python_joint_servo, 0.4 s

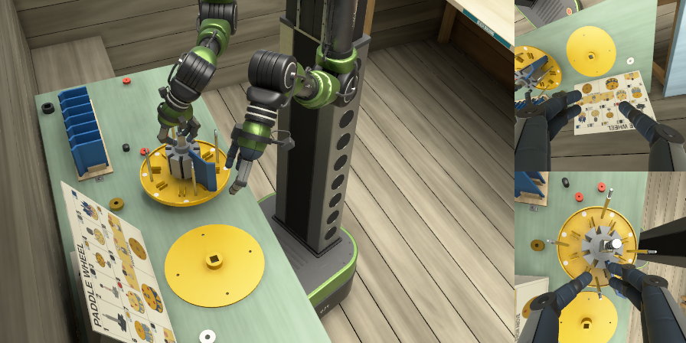R joints -44 -3 108 -32 -91 -139, 373 -27 229, -16 -20 -97, -98 13 13, 22, tips 0 -20 146, 12 19 147, -12 19 147. L joints 16 -7 139 -8 -88 -142, 445 301 391, 26 -23 -94, 64 77 0, 52, tips 0 35 145, 12 -34 146, -12 -34 147. Torso joints 816. Base. Camera 932 955 1230, -45 -54 -71, -76 65 -1
right.servo_j([-0.765, -0.055, 1.891, -0.554, -1.589, -2.418])
right.gripper.move(0.022)
right.move_thumb(0.000, -0.020, 0.146)
right.move_index(0.012, 0.019, 0.147)
right.move_middle(-0.012, 0.019, 0.147)
left.servo_j([0.283, -0.128, 2.429, -0.134, -1.543, -2.473])
left.gripper.move(0.052)
left.move_thumb(0.000, 0.035, 0.145)
left.move_index(0.012, -0.034, 0.146)
left.move_middle(-0.012, -0.034, 0.147)
torso.move(0.816)
base.move(0.000, 0.000, 0.000)

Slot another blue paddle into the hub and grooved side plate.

right.servo_j([-0.412, 0.100, 1.666, -0.581, -1.640, -2.156])
right.move_thumb(0.000, -0.021, 0.146)
left.servo_j([0.284, -0.130, 2.432, -0.134, -1.543, -2.473])
left.move_thumb(0.000, 0.035, 0.146)
left.move_index(0.012, -0.035, 0.146)
